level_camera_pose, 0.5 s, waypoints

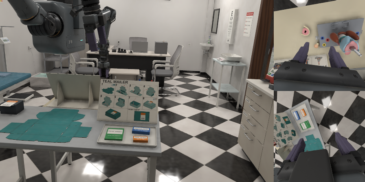R -152 99 984, 17 97 16, -21 19 -96, 94. L -282 488 2105, 0 100 -1, 93 0 -37, 60. Base. Camera 681, 1 28 96, 100 -4 0
R462525496517597516479519404094 L430622776500600499593500463060 B500500500

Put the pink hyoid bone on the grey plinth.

L412646782500600500583500444060
